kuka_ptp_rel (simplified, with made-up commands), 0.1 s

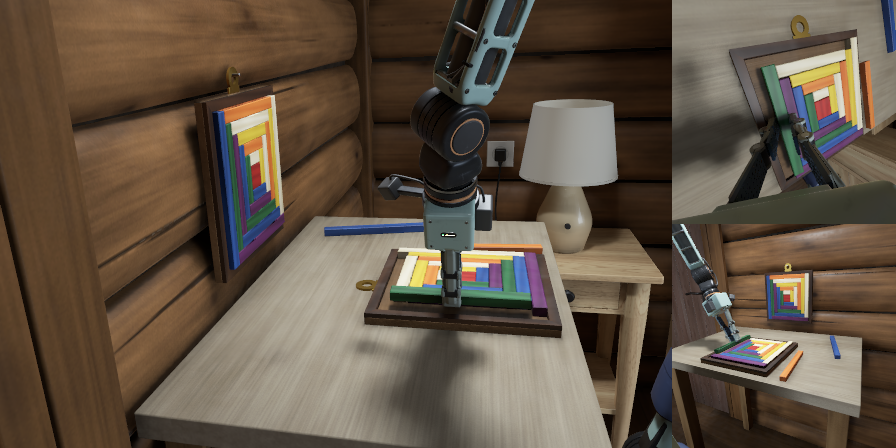R joints -39 50 -22 118 -16 25 38, 415 14 54, 0 -44 -90, 0 -90 44, 20. Torso joints 443. Base. Camera 375 802 403, 24 -92 -30, -97 -24 -5

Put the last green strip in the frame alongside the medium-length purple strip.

PTP_REL {A1 -0.01, A2 0.52, A3 0.04, A4 -0.07, A5 0.07, A6 -0.39, A7 0.15}
GRIP(12.4)
